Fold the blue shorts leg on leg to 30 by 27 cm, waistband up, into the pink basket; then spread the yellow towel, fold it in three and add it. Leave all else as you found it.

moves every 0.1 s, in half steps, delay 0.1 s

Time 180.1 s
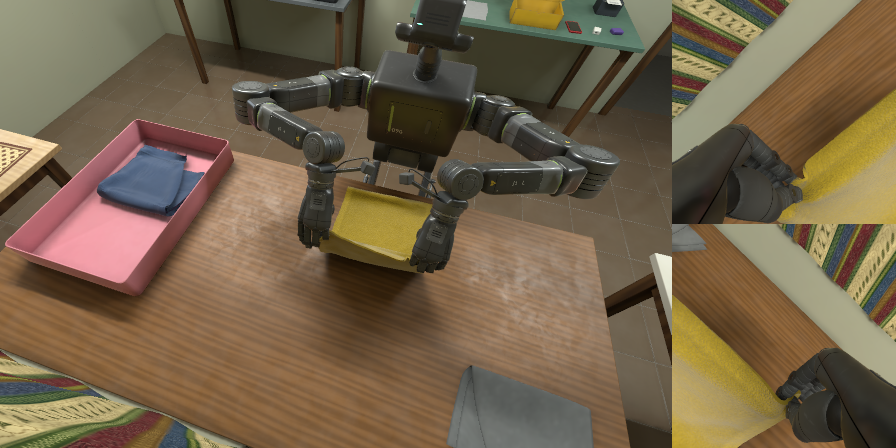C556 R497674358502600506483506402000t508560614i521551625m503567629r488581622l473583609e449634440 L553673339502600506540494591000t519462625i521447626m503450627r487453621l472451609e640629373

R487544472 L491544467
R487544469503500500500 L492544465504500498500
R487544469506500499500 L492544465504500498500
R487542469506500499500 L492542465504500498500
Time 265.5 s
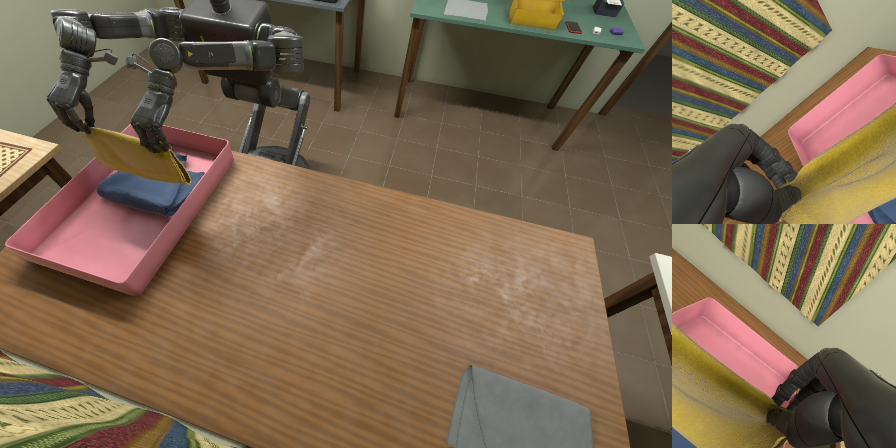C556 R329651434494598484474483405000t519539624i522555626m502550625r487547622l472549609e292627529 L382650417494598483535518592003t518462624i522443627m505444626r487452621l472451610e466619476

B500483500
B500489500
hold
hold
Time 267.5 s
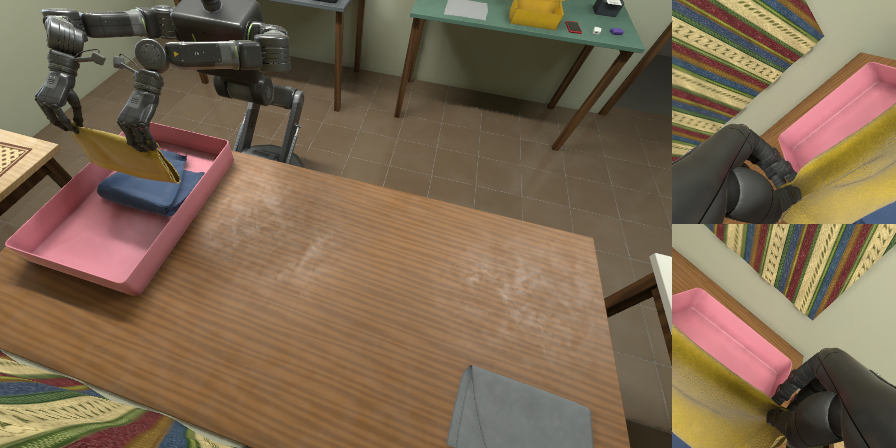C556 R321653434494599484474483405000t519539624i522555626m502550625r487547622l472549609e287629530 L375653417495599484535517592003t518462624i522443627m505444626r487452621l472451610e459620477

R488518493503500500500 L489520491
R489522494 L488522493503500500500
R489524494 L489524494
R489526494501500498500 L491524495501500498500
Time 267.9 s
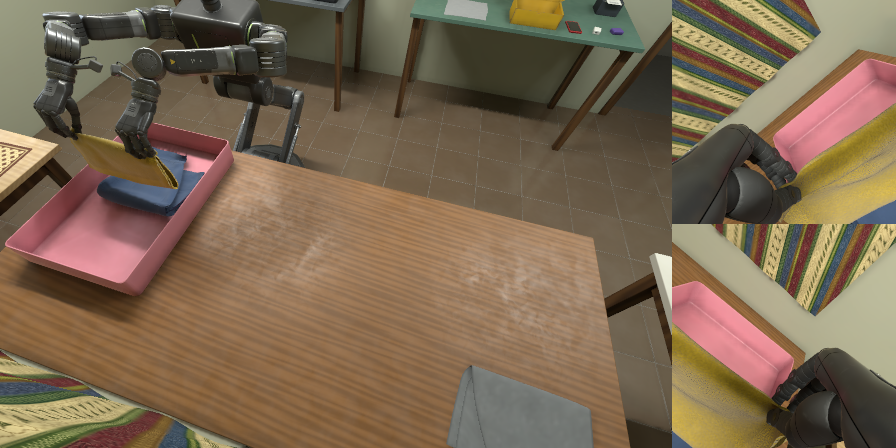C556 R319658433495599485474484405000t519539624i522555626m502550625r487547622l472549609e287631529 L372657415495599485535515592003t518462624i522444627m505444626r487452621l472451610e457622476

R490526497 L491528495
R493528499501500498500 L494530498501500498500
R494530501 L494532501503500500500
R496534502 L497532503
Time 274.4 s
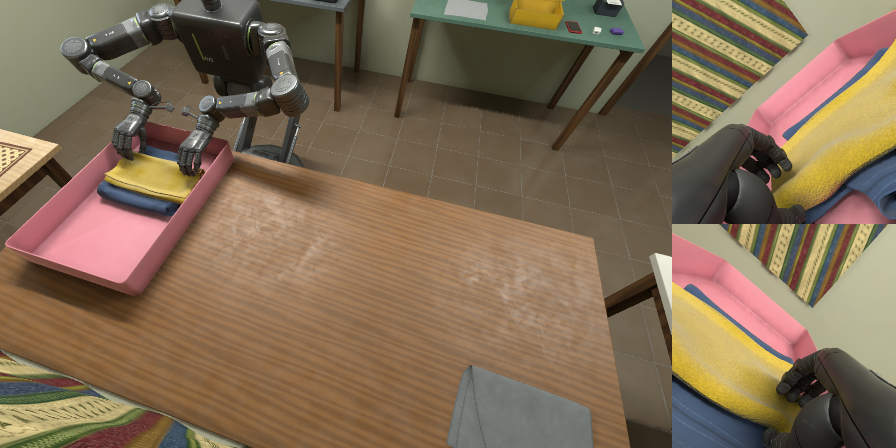C556 R327706465485588455477453415037t515521624i521573625m504573625r488573621l472575609e272662547 L381707448486589456533546582037t515479625i521428626m504427625r488427622l472425609e470651474

R501496506 L502494504503500500500
R503496505503500500500 L502494504504500498500e498488499
R502494507503500500500 L502494507e498488499
R502494507504500498500 L504496508504500498500
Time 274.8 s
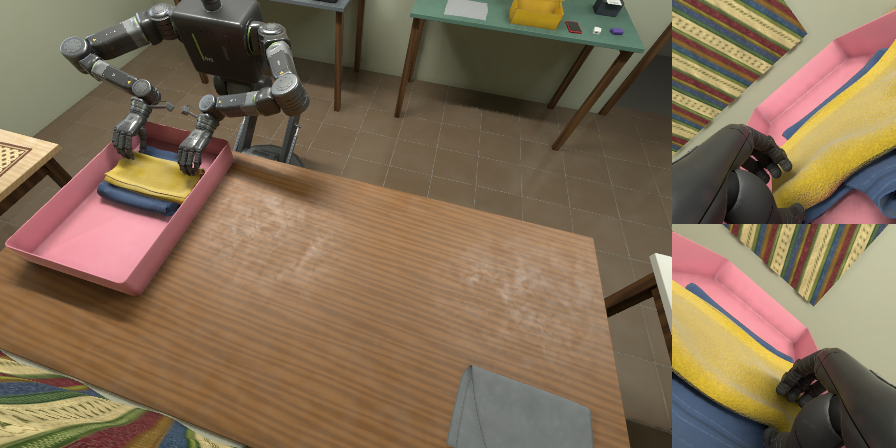C556 R328706466486589457477455414037t515521624i521572625m504573625r488573621l472575609e272661547 L381706448486589457533545583036t515479624i521428626m504427625r488427622l472425609e470649474

R502494507504500498500 L504496508
R504494508504500498500 L504494508503500500500
R504494508503500500500 L504496508504500498500
R504496511504500498500 L504496508504500498500
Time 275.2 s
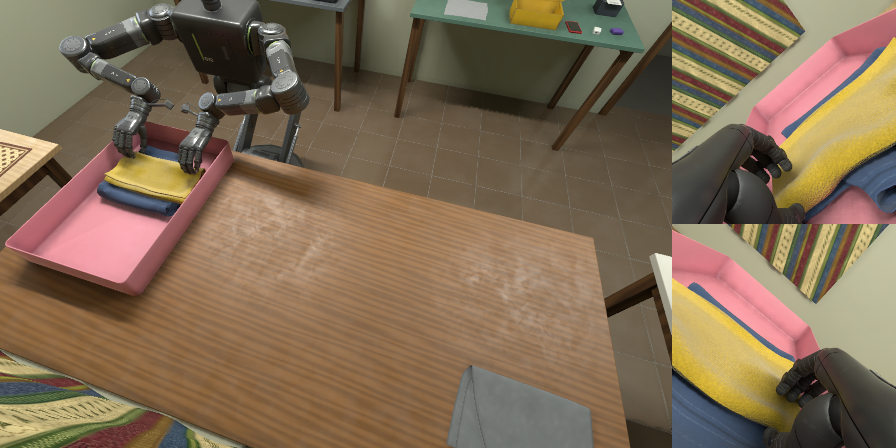C556 R328705467487590459476457413037t515521624i521572625m504573625r488573621l472575609e272660547 L382706450487590459533543584036t515479624i521428626m504427625r488427622l472425609e471648474

R504496514506500499500 L504496511504500498500
R504496514506500499500 L506496515506500499500
R506496515506500499500 L505496517506500499500
R506496515504500498500e497490500 L506496515506500499500
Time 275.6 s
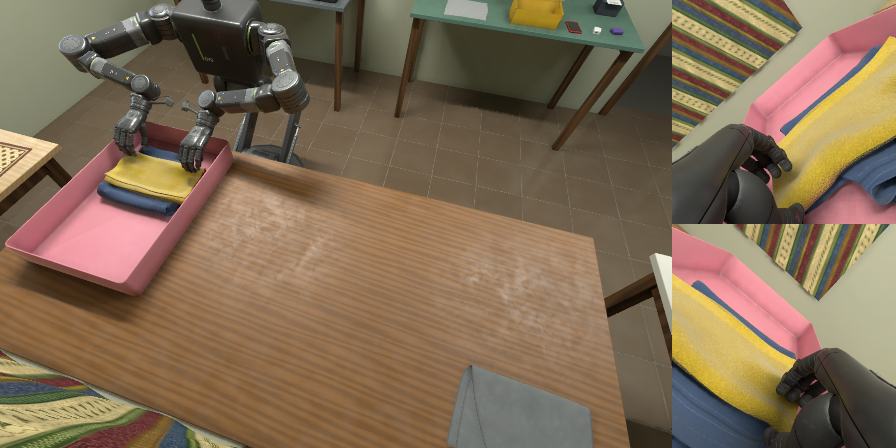C556 R329705470487592463476461411037t515521624i521572625m504573625r488573621l472575609e272660548 L383705452488592463534539586036t515479624i521428626m504427625r488427622l472425609e471648474

R506496515504500498500 L506494515504500498500
R504494514504500498500 L506494515504500498500
R506492515507500498500 L504492514505500497500
R504486514507500498500 L506488512507500498500
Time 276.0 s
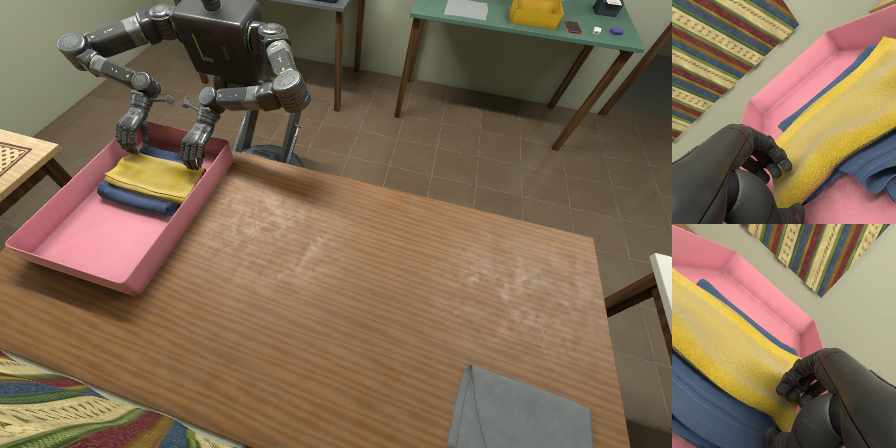C556 R330705472489593465476464410037t515521624i521572625m504573625r488573621l472575609e271658548 L383705455489593466534536587036t515479624i521428626m504427625r488427622l472425609e472647474

R504480511507500498500 L504480511507500498500
R504474508507500498500 L502474510507500498500e504474501
R504468508508500496500 L502466507508500496500
R502462507511500496500 L502460507511500496500
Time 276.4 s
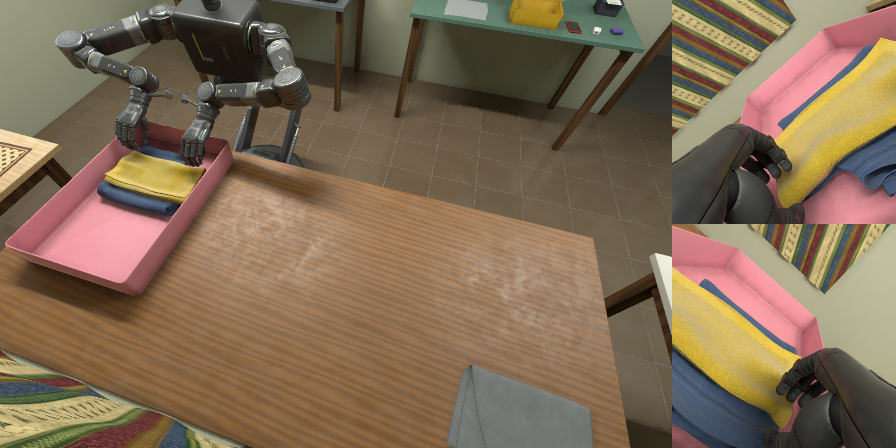C556 R330701474490595470475468408037t515521624i521572625m504573625r488573621l472575609e271655548 L384701457490595470535531588036t515479624i521428626m504427625r488427622l472425609e472643475

R502452504512500497500 L502452504511500496500
R502442501512500497500e501458496 L500444503512500497500
R502454501 L502456501510500498500
R502476501504500498500 L502476501
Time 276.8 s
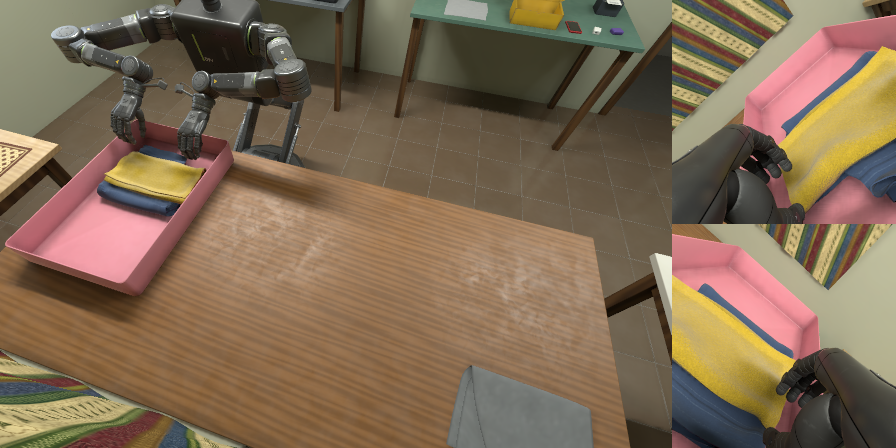C556 R331692475492597477474476406036t515521624i521572625m504573625r488573621l472575609e271648547 L384692457492597478535524591036t515479624i521428626m504427625r488427622l472425609e474636476

L502494501
R500498500
hold
hold
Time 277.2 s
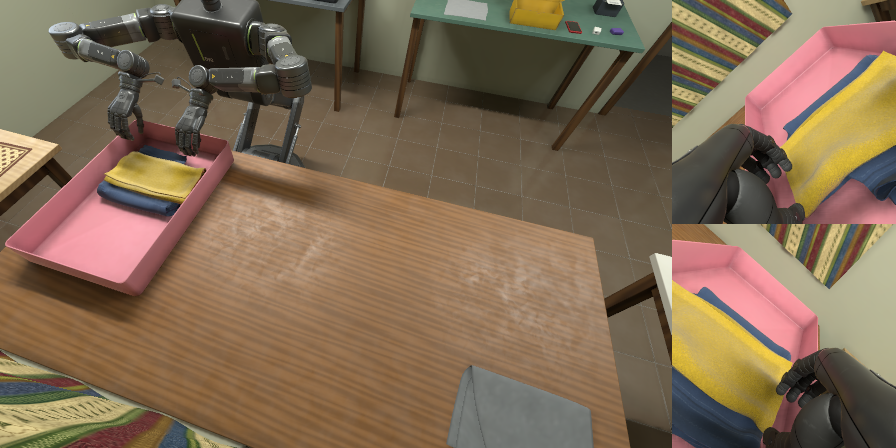C556 R331691475493597479474478406036t515521624i521572625m504573625r488573621l472575609e271648547 L384691457493598479536522591036t515479624i521428626m504427625r488427622l472425609e474636476

R502480504503500500500t500499500i500501500m500501500r500502500l500501500 L503480503503500500500t500501500i500499500m500499500r500499500l500499500
R502460504507500498500t500493500i500507500m500507500r500507500l500507500 L503460503507500498500t500507500i500493500m500494500r500493500l500494500
R502440504511500496500t500487500i500512500m500512500r500512500l500513500 L505440504511500496500t500512500i500488500m500488500r500488500l500488500e507458511
R501432506514500496500t500483500i500516500m500516500r500516500l500516499 L506432505514500496500t500517500i500484500m500484500r500485500l500485499
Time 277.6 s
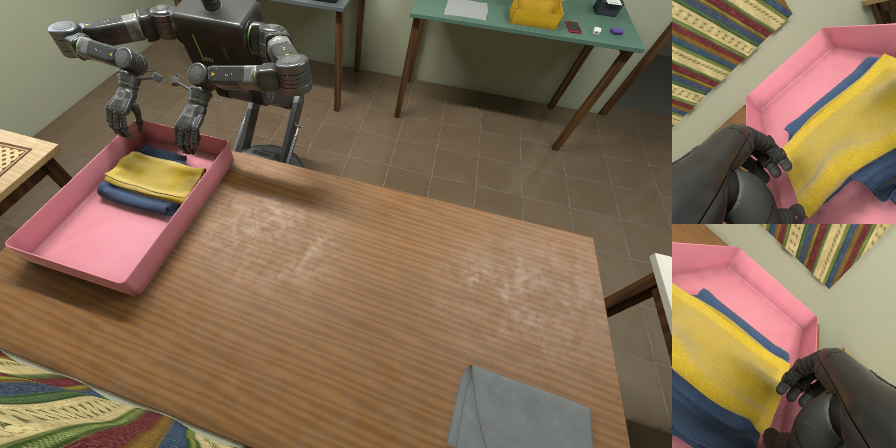C556 R331686476494598481474481405044t515518624i521576625m504576626r488577622l472579609e271645547 L385686458494598482536519591043t515482624i521424626m504424625r488423622l472422609e475632477

R501424508517500495500t500482500i500518500m500517500r500517500l500515497 L509424508515500494500t500518500i500483500m500483500r500483500l500485497
R503422512518500494500t500482500i500518500m500518500r500517500l500513495e506452499 L512420507518500494500t500518500i500482500m500482500r500484499l500486496
R502418514518500494500t500483499i500516499m500517500r500514500l500511495 L514418511518500494500t500517499i500484499m500483500r500486500l500487495
R501418518517500495500l500508496 L516420513518500494500i500490498r500491500
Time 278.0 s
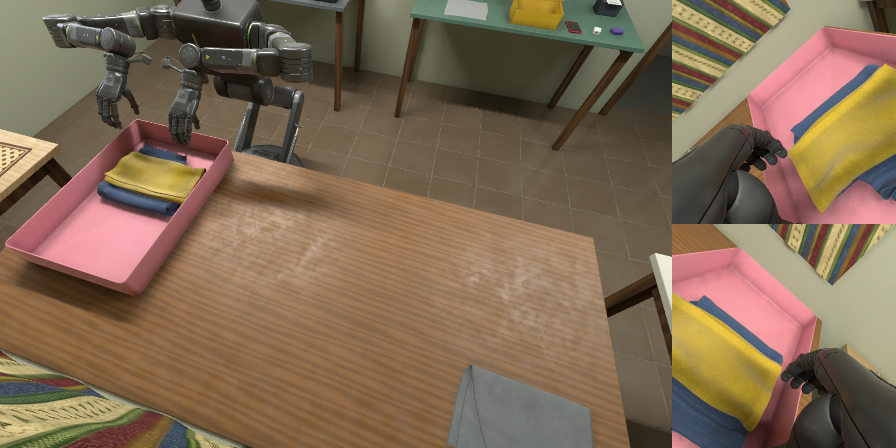C556 R331672478498600492474492404089t515495625i521599625m504598626r488598622l472598606e272636547 L387672459497600493536508593088t515504625i521401626m504402625r488403622l472402606e477624480

R501422521517500495500r500506500l500505497 L516424515515500494500r500493500l500496498
R501430521514500496500 L517430517514500496500r500496500l500498499
R501440521511500496500 L517440517511500496500e504472514
R499452520510500498500 L514452514511500496500e503474512
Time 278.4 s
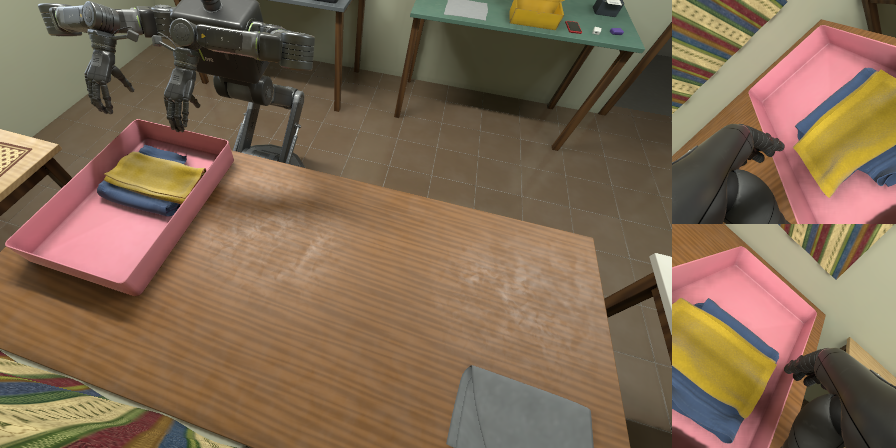C556 R331658482501600503474503404096t515488623i521606624m504606626r488606622l473602603e274629547 L390658462501600503536497593096t515512623i521396625m504394625r487394622l472396603e478618482

R500470513507500498500 L510470510
hold
L502498501
hold
